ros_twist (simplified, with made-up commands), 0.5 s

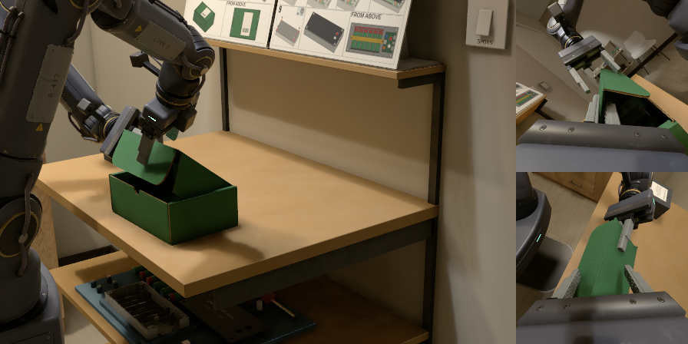R 420 -6 937, -1 57 -82, 88 40 26, 82. L 436 69 919, 2 -100 -1, -63 -1 -77, 9. Base. Camera -160 -1176 1287, 54 79 -30, 82 -57 -3

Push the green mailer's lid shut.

right_twist: {linear: {x: 0.015, y: 0.000, z: -0.045}, angular: {x: 0.00, y: 0.00, z: 0.00}}
right_gripper: {position: 0.082}
left_twist: {linear: {x: -0.016, y: -0.001, z: -0.024}, angular: {x: 0.00, y: -0.27, z: 0.01}}
left_gripper: {position: 0.005}
cmd_vel: {linear: {x: 0.000, y: 0.000}, angular: {z: 0.000}}
